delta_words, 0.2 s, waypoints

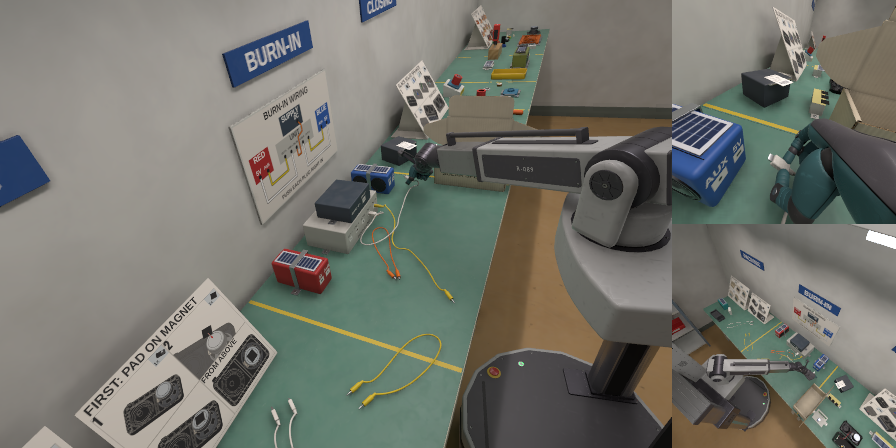R 179 747 1270, -44 88 20, 49 4 87, 0, tips 17 36 104, 19 58 104, 7 32 70, -8 29 64, -17 31 56. Base. Camera 785, -9 58 81, 99 15 0

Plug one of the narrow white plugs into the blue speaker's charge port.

R left 2 away 1 tipnear 1 tipright 3 open 1t502515490i504483488m500500500r500500499l500500502 B500500500
